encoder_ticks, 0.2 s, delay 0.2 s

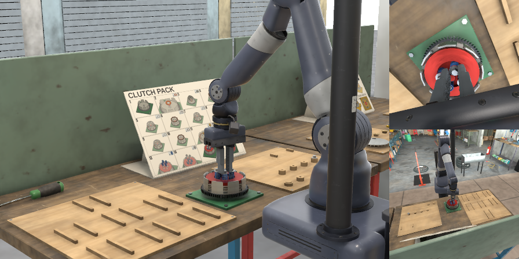R joints -14 26 111 0 43 20, 393 85 951, 0 0 -100, 11 99 0, 16. Torso joints 546. Base. Camera -756 1048 1422, 78 -58 -23, -60 -80 -2
1887,2348,3307,2048,2534,2278,16,546,0,0,2048

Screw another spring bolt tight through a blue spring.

1889,2347,3306,2051,2538,1709,16,546,0,0,2048
